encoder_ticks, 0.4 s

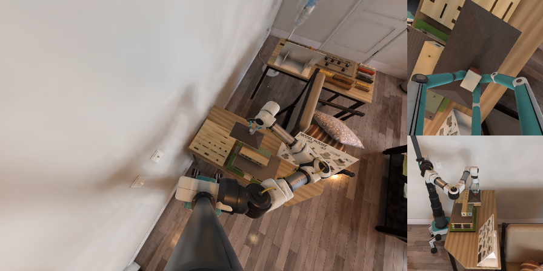R joints 63 59 -64 121 80 -98 77, 499 -271 270, 1 2 -100, 95 -32 0, 13, tips 0 -23 199, 6 6 196, -5 6 196. Torso joints 509. Base. Camera 32 1 1212, 35 8 -93, 20 -98 -1
2767,2721,1317,3428,2953,933,2923,13,0,-23,199,6,6,196,-5,6,196,509,0,0,2048

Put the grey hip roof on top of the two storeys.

2707,2933,1355,3569,3008,1002,2881,15,0,9,187,4,-15,190,-3,-16,191,509,0,0,2048
